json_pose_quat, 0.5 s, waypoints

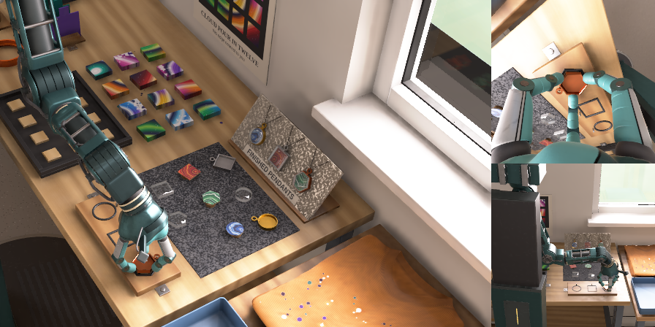R 169 -414 33, 0 0 -100, -63 78 0, 37, tips 0 -26 152, 24 14 152, -24 14 151. Base. Camera -185 -1383 1300, 36 62 -69, 90 -44 7
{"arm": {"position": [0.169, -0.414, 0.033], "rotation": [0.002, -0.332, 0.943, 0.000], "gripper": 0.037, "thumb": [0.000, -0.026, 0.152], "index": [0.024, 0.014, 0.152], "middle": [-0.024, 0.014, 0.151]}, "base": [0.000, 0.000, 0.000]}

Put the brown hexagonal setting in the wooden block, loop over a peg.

{"arm": {"position": [0.169, -0.413, 0.036], "gripper": 0.043, "thumb": [0.000, -0.029, 0.152], "index": [0.027, 0.015, 0.152], "middle": [-0.027, 0.015, 0.152]}, "base": [0.000, 0.000, 0.001]}
